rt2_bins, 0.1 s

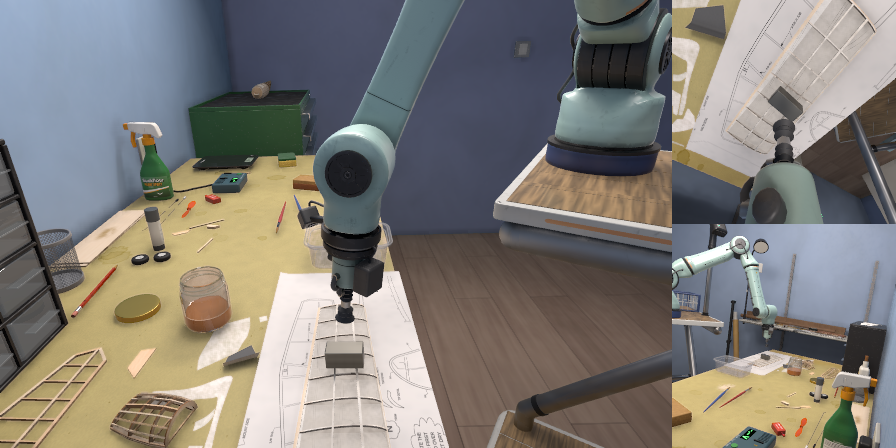R 478 454 83, 6 5 -100, -11 -99 -6, 40. Camera 236 812 398, 53 -75 -39, -83 -56 -3

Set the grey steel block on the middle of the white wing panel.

0 128 126 135 135 117 127 0
